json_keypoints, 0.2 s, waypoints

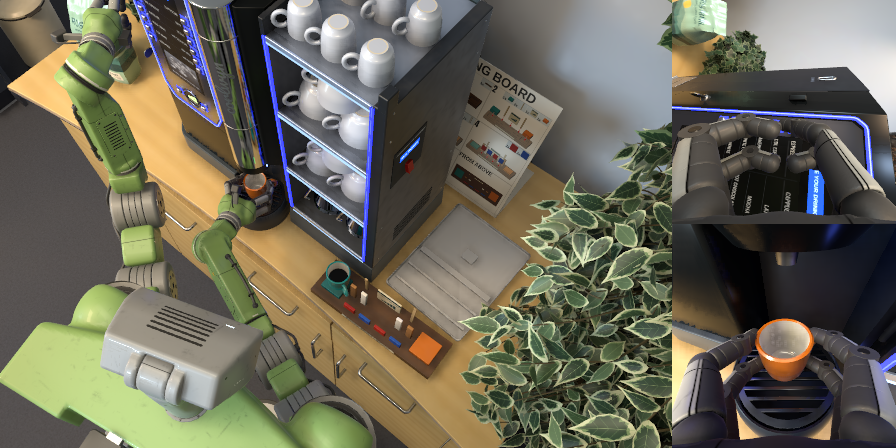R 588 316 102, 90 16 -40, 17 -98 0, 50, tips 19 -32 146, 18 34 147, -18 31 146, -18 -30 146. L 597 564 600, 84 48 -26, 27 5 96, 0, tips 1 0 147, 18 -11 108, -18 -11 108, -18 11 108. Base. Camera -19 -275 1493, 39 23 -89, 47 -88 -2
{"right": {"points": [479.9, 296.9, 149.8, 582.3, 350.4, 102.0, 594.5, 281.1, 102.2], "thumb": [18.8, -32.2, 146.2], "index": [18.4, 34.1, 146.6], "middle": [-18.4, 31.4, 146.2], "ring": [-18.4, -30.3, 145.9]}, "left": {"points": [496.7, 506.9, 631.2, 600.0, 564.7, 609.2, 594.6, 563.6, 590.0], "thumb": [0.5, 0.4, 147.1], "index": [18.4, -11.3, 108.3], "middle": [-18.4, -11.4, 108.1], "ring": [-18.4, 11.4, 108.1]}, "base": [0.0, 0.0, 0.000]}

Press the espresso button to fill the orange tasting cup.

{"right": {"points": [480.4, 296.6, 149.2, 584.0, 342.8, 101.3, 593.6, 288.3, 101.4], "thumb": [18.6, -16.0, 142.0], "index": [18.4, 9.2, 139.6], "middle": [-18.4, 9.0, 139.3], "ring": [-18.4, -10.2, 140.8]}, "left": {"points": [520.2, 507.4, 632.7, 623.4, 566.2, 613.3, 618.4, 565.3, 594.0], "thumb": [0.2, 1.2, 147.1], "index": [18.4, -12.0, 108.9], "middle": [-18.4, -11.7, 108.2], "ring": [-18.4, 11.6, 108.2]}}
